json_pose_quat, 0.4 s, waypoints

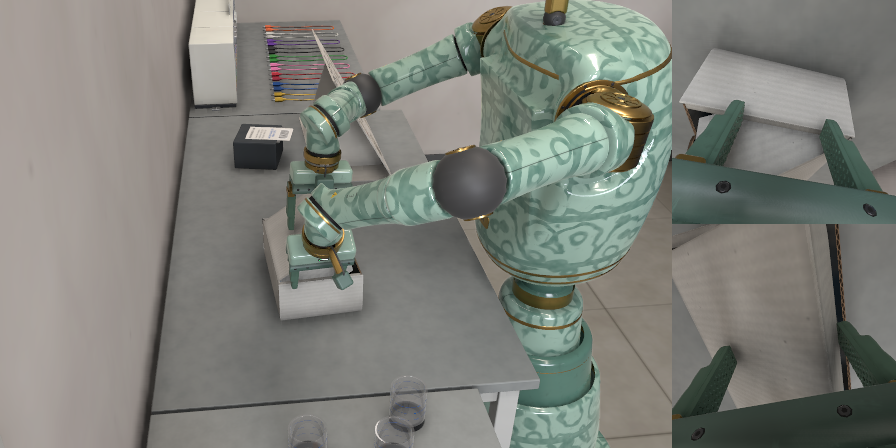R 476 -31 124, 8 0 -100, -100 -6 -8, 92. L 496 112 91, 3 -43 -90, 100 6 0, 69. Base. Camera 630 1191 856, -13 -85 -51, -99 15 1
{"right": {"position": [0.476, -0.031, 0.124], "rotation": [0.028, -0.727, 0.685, -0.026], "gripper": 0.092}, "left": {"position": [0.496, 0.112, 0.091], "rotation": [0.161, 0.669, 0.709, -0.152], "gripper": 0.069}, "base": [0.000, 0.000, 0.000]}

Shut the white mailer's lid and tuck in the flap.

{"right": {"position": [0.468, -0.032, 0.106], "rotation": [0.095, -0.721, 0.681, -0.085], "gripper": 0.091}, "left": {"position": [0.495, 0.112, 0.086], "rotation": [0.162, 0.668, 0.711, -0.149], "gripper": 0.070}}
